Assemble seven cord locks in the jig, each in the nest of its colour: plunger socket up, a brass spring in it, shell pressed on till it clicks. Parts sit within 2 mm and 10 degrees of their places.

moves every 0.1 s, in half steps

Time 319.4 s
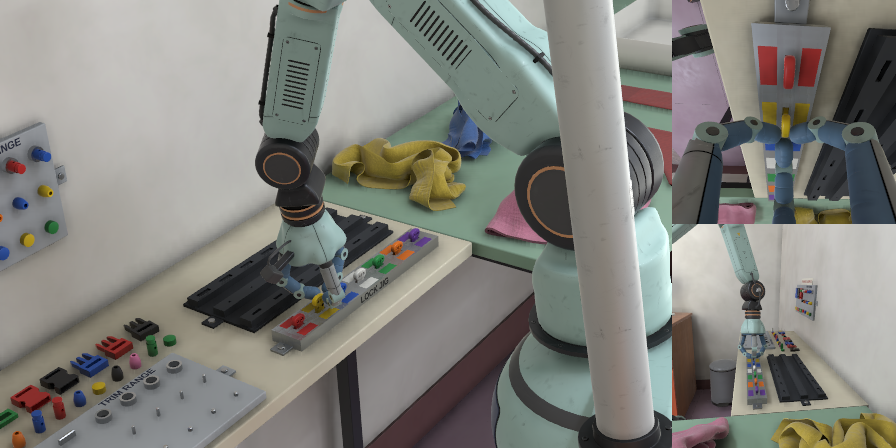C526 R483698593512598517457490590008t500487633i512508633m492504632e502557558

Ri504502499m493504500
Ri501500499
Rt500500499
Ri499498500
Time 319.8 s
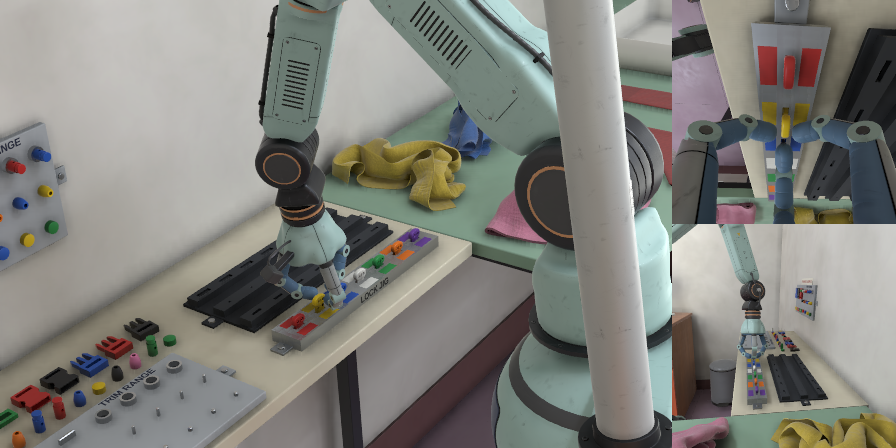C526 R483698593512598517457490590017t500484633i514509633m487508632e502557558

hold
R500498500
R500494500
R500490500
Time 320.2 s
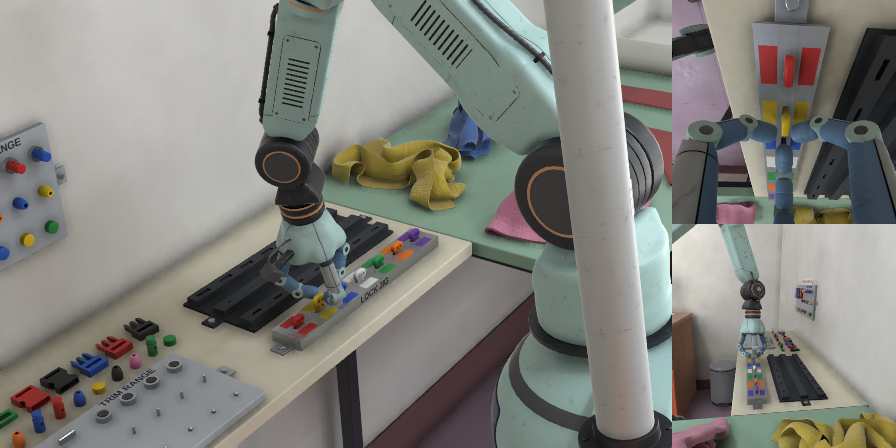C526 R483697593512598517457490590016t500484632i514508633m486508632e502557557

R499488498495500504500
R497486497488502508500
R496490493483504512500
R493494490479504515500
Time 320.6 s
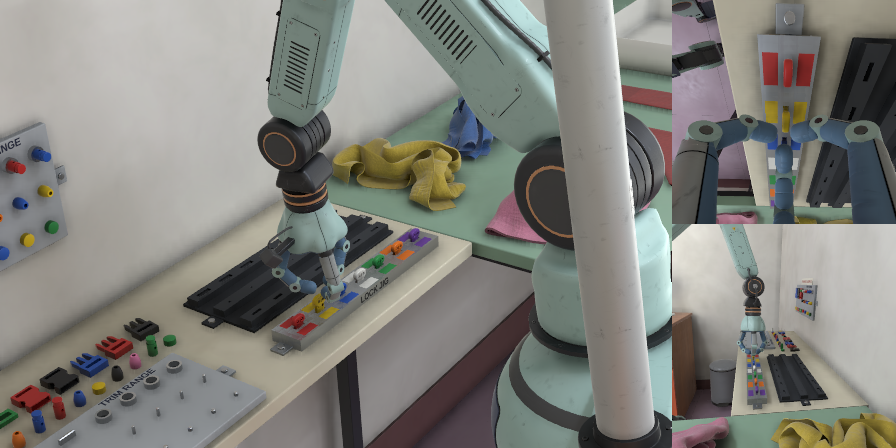C526 R482694591506600507459496591016t500484632i514508633m486508632e505554558

R491496492483502514500
R494498494490502509500
R497500497495502504500
hold
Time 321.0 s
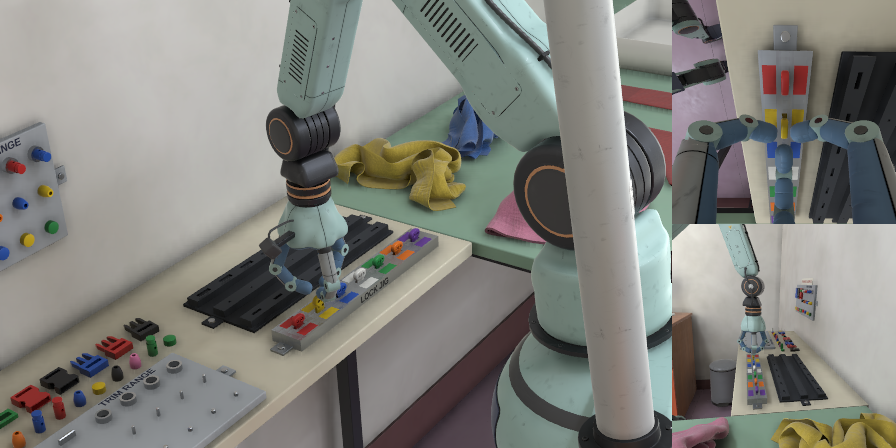C526 R481694590500600500460500592016t500484632i514508633m486508632e507554560

hold
hold
hold
hold
Rt500505500i496497500m504498500
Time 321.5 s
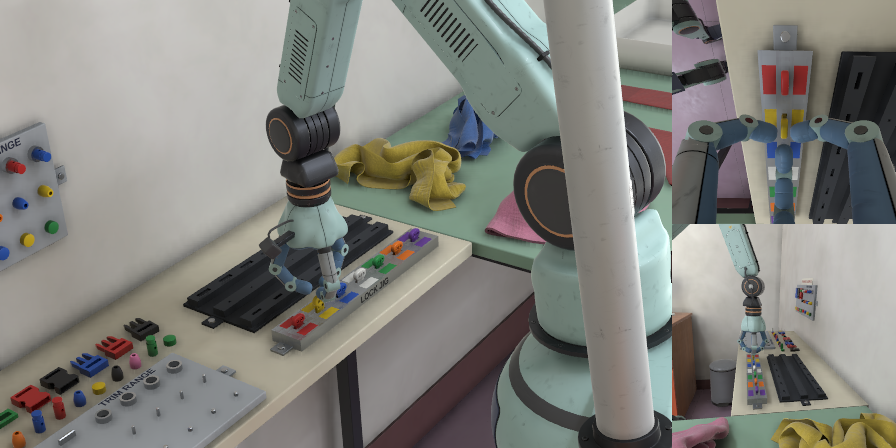C526 R481694590500600500460500592016t500484632i514508633m486508632e507554560

R502502499
R502504499i495497500
R500504500t500504500i495498499m504498500
R498504501t500504500i495498499m504498500
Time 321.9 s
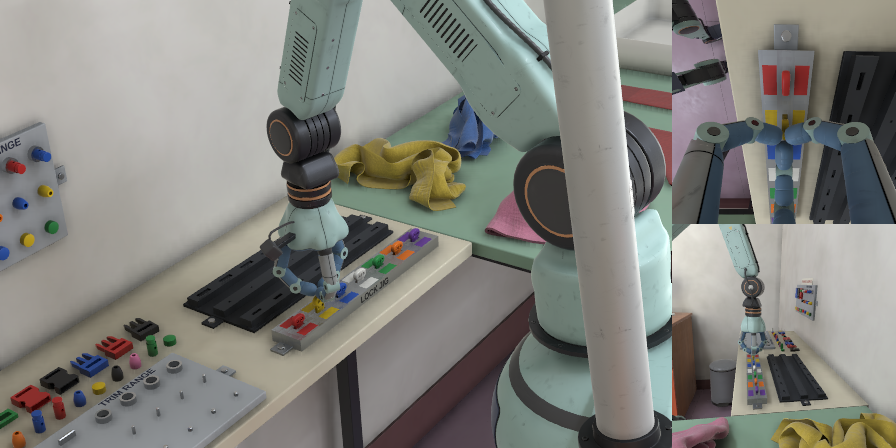C526 R481695590500600500460500592004t500490632i508505633m491506632e507554560

R500506500t500504500i495498500m504498500
R500506500t500504500i496498500m504497500
R500504500t500504500i497498500m504497500
R500506500t500505497i494496495m506496495
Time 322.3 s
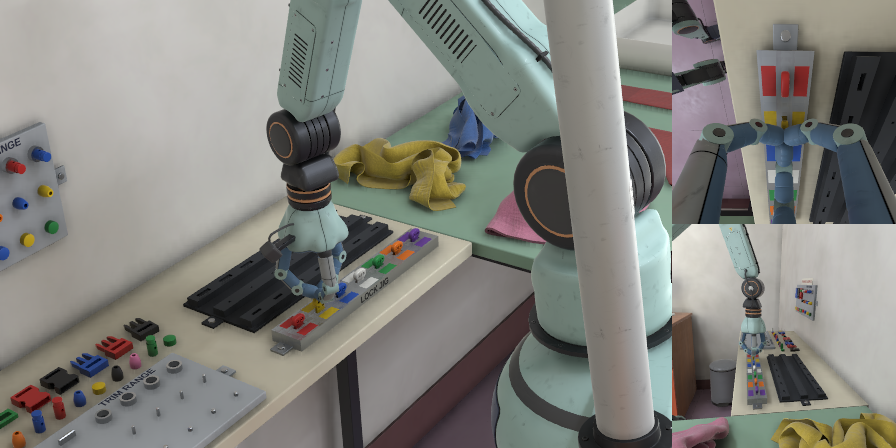C526 R481696590500600500460500592000t500492634i506504634m493504634e506555561

R500508500t500512490i484490485m516491485
R500512500t500519484i476486475m523486475
R500514500t500520483i476485473m525486473
R500514500t500518485i477486476m524487476
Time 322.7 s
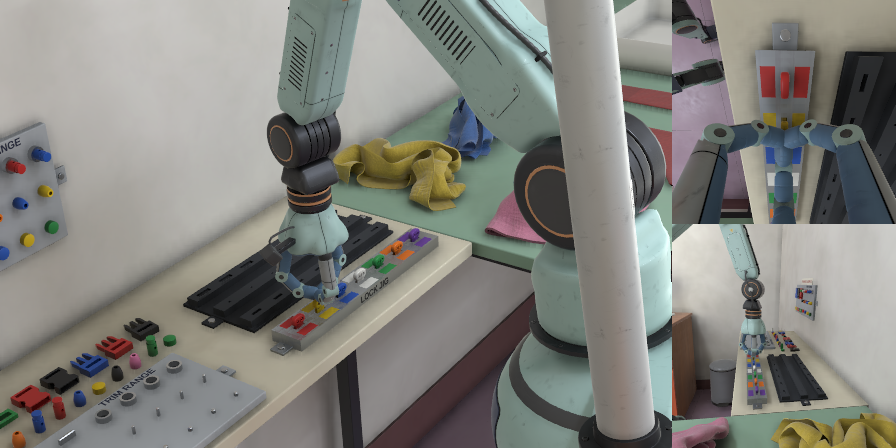C526 R481697590500600500460500592000t500494631i505504631m494503632e506556561

R502516499
R502518499
R499522498
hold
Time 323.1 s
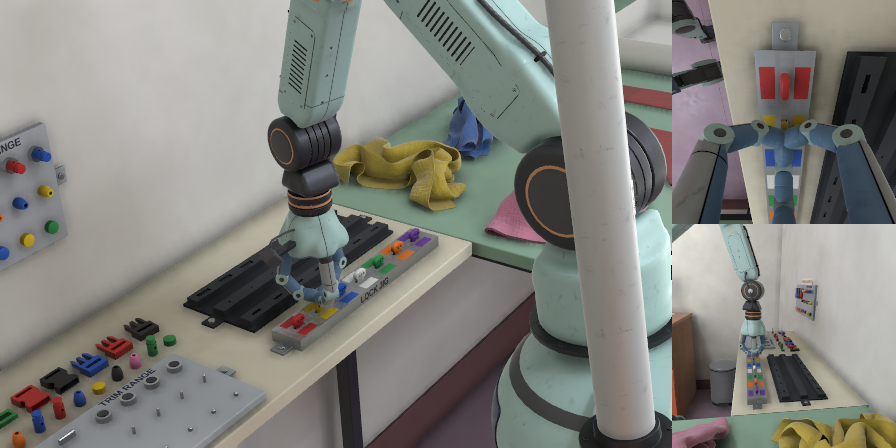C526 R481698590500600501460499592000t500494631i505504631m494503631e505557562

Rm523487476
R502512499
R502506499
R500498500
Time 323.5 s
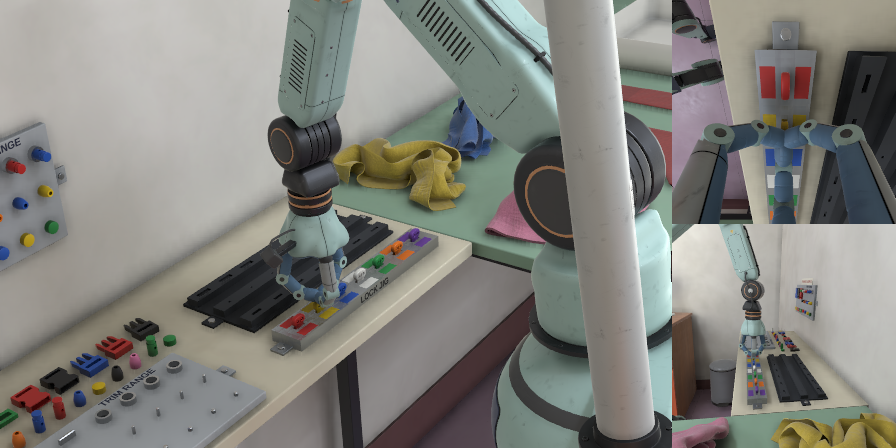C526 R481698590500600501460500592000t500494631i505503631m494503632e505556561

R499494498
R499494498
hold
hold
hold
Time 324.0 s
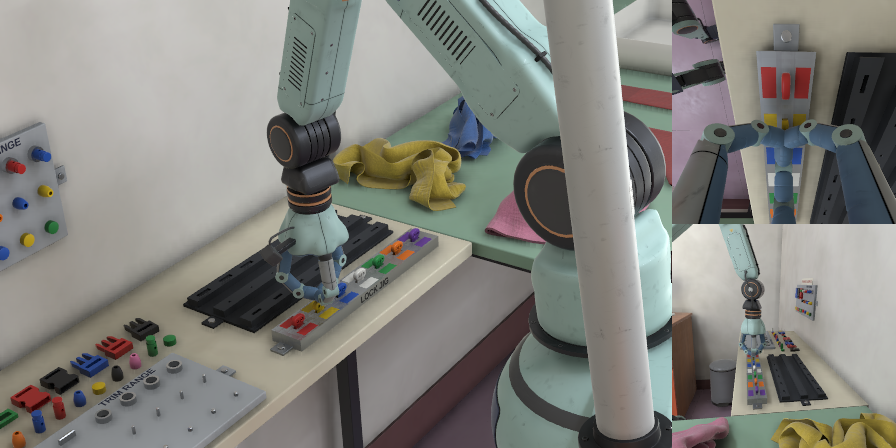C526 R481697590500600500460500592000t500494632i505503632m494503632e506556561

R501492502t500514487i480488479m520489479
R500482500t500499496i496497492m505498492
R502470499t500482503i516509501m485509501
R505458496t500474503i524514502m477514502
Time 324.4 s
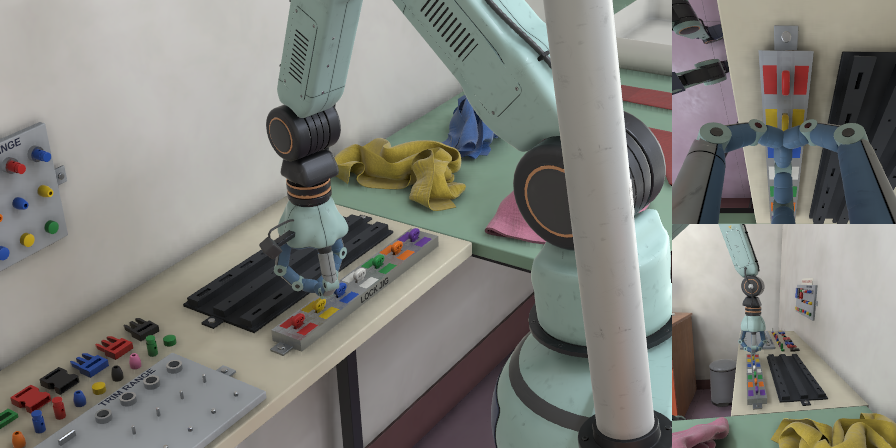C526 R481693590500600500460500592001t500491630i506504629m492504630e508553559

R512446492t500476505i522514505
R519438486t500486500m486508502
R529434478t500495500i506503501
R536436474t500499499m499501500
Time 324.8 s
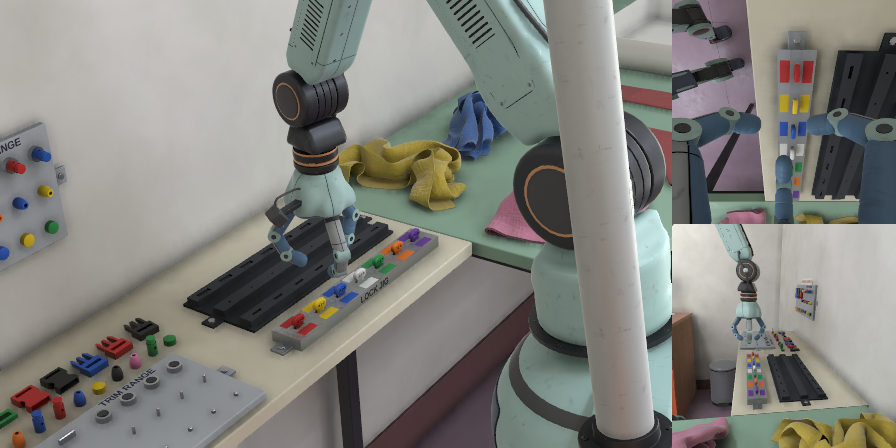C526 R485680587500600500460499592050t500467634i528517634m472516634e516544552

R539442471
R539448471t500501500
R532460475
R524474482
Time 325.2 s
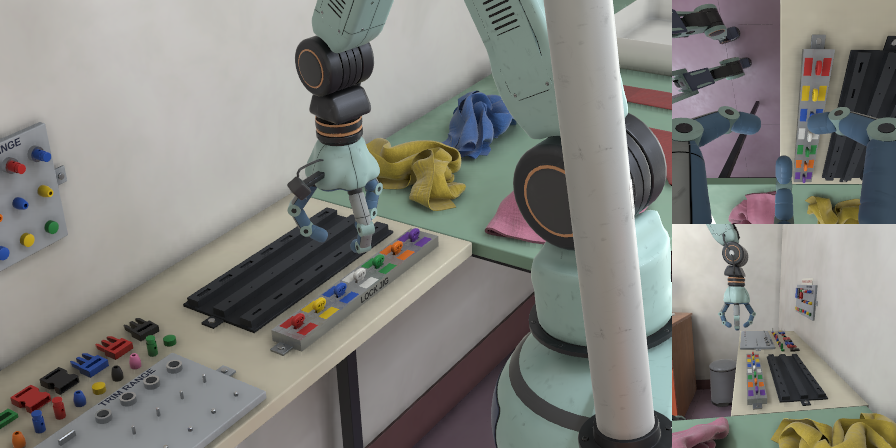C526 R494668581500600501460499592050t500467634i529517634m472516634e527535542

R512488492
hold
R500500500
hold
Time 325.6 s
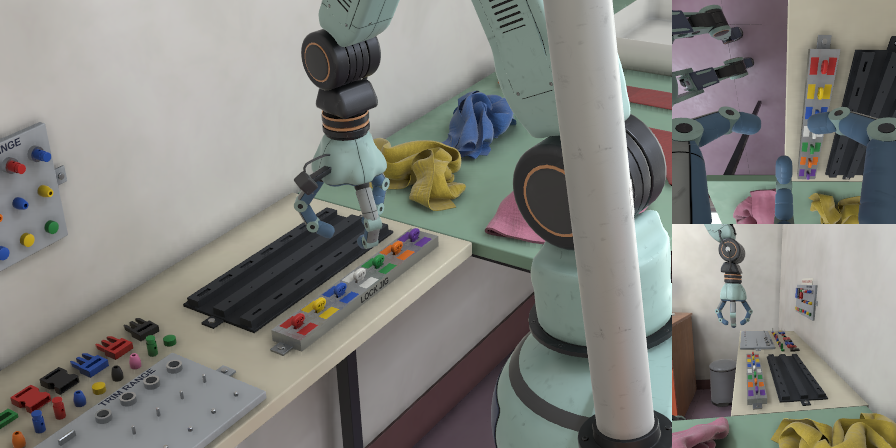C526 R495667580500600500460500592050t500467634i529517634m472516634e528534540

hold
hold
hold
hold
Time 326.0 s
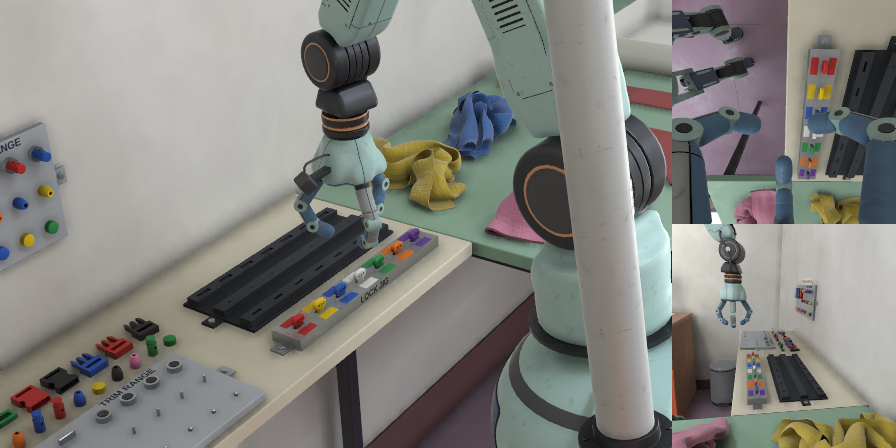C526 R495667580500600500460500592050t500467634i529517634m472516634e528534540

hold
hold
hold
hold
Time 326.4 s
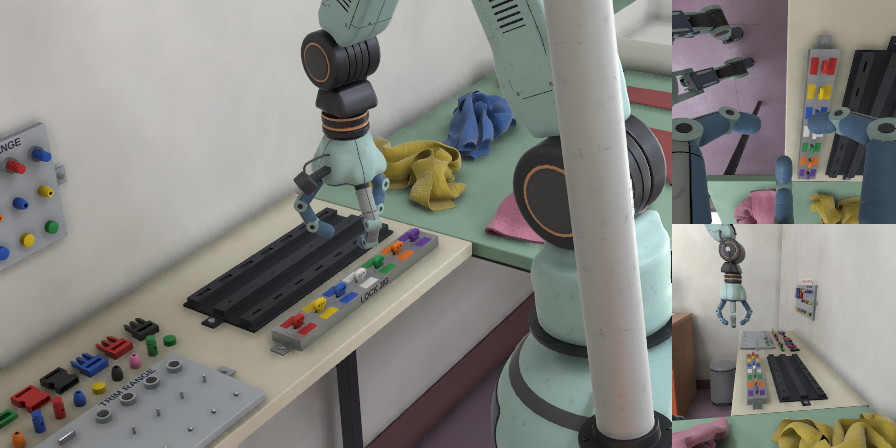C526 R495667580500600500460500592050t500467634i529517634m472516634e528534540

done
